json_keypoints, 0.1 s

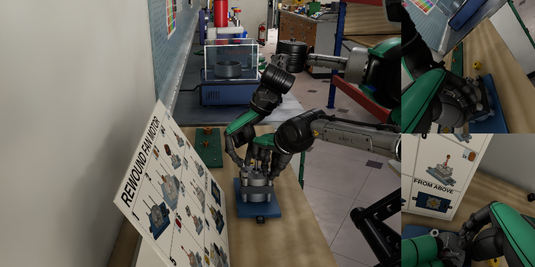R 493 -29 953, -13 14 -98, 93 -33 -17, 2, tips 18 37 124, 24 54 125, 5 56 125, -10 43 56, -22 42 51. L 435 34 950, 16 -16 -97, -17 97 -19, 0, tips 16 -40 123, 25 -55 125, 6 -55 125, -10 -42 56, -22 -42 51. Base. Camera 573 762 1363, 3 -92 -39, -100 -2 -3
{"right": {"points": [509.6, -45.7, 1070.3, 483.1, -25.3, 954.5, 503.7, -32.7, 950.6], "thumb": [17.6, 37.4, 124.1], "index": [24.0, 53.6, 125.1], "middle": [5.2, 55.7, 124.8], "ring": [-9.9, 42.7, 56.1], "little": [-21.8, 41.8, 50.7]}, "left": {"points": [415.6, 52.7, 1067.0, 433.1, 43.4, 948.3, 436.5, 24.0, 952.0], "thumb": [16.2, -39.9, 123.2], "index": [25.2, -55.0, 124.6], "middle": [5.9, -54.7, 124.8], "ring": [-9.8, -42.4, 55.9], "little": [-21.8, -41.7, 50.8]}, "base": [0.0, 0.0, 0.000]}

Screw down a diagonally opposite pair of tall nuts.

{"right": {"points": [510.0, -46.4, 1071.4, 481.7, -25.8, 956.1, 503.4, -32.2, 951.9], "thumb": [11.6, 36.4, 123.6], "index": [23.6, 52.5, 124.1], "middle": [9.3, 60.4, 125.9], "ring": [-10.1, 42.2, 55.9], "little": [-21.3, 41.5, 51.2]}, "left": {"points": [414.4, 50.3, 1067.8, 430.7, 41.4, 948.8, 435.0, 22.2, 952.5], "thumb": [16.7, -38.8, 123.2], "index": [25.3, -56.5, 124.6], "middle": [5.9, -55.6, 124.7], "ring": [-9.9, -41.8, 56.2], "little": [-21.1, -40.9, 51.2]}, "base": [0.1, -0.1, 0.000]}
